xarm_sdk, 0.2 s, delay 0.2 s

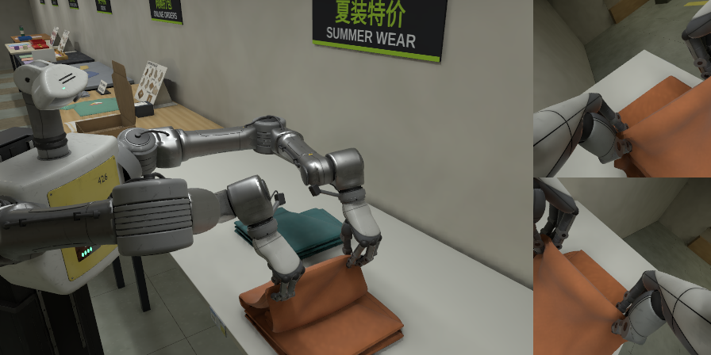R 547 65 953, -16 15 -98, 86 -47 -21, 3, tips 16 32 135, 25 52 135, 3 51 135, -11 49 130. L 673 219 953, -19 10 -98, -75 63 21, 1, tips 16 -37 135, 26 -55 136, 3 -55 137, -12 -51 131. Base. Camera 805 -715 1587, -31 86 -40, 94 32 -4
right.set_servo_cartesian([547.5, 64.7, 952.6, -167.8, -3.0, 60.5])
right.set_gripper_position(26)
right.move_thumb(15.5, 32.3, 134.6)
right.move_index(25.3, 52.1, 135.1)
right.move_middle(2.6, 51.3, 135.2)
right.move_ring(-11.2, 48.7, 129.9)
left.set_servo_cartesian([673.1, 218.9, 952.9, 168.0, -2.5, -129.4])
left.set_gripper_position(10)
left.move_thumb(16.3, -37.3, 134.5)
left.move_index(26.3, -54.6, 135.9)
left.move_middle(3.0, -54.8, 137.0)
left.move_ring(-11.5, -50.9, 131.3)
base.move(0.0, 0.0, 0.0)

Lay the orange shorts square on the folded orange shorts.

right.set_servo_cartesian([568.7, 49.0, 928.3, -166.5, -3.4, 60.5])
right.set_gripper_position(0)
right.move_thumb(20.5, 72.3, 117.3)
right.move_index(18.8, 30.9, 124.3)
right.move_middle(5.5, 41.1, 129.3)
right.move_ring(-10.9, 46.4, 128.6)
left.set_servo_cartesian([695.3, 203.2, 928.3, 166.6, -2.2, -129.3])
left.set_gripper_position(0)
left.move_thumb(21.0, -75.3, 116.3)
left.move_index(18.7, -31.8, 124.6)
left.move_middle(5.8, -40.3, 129.1)
left.move_ring(-11.5, -51.7, 131.3)
base.move(0.1, -0.1, 0.0)
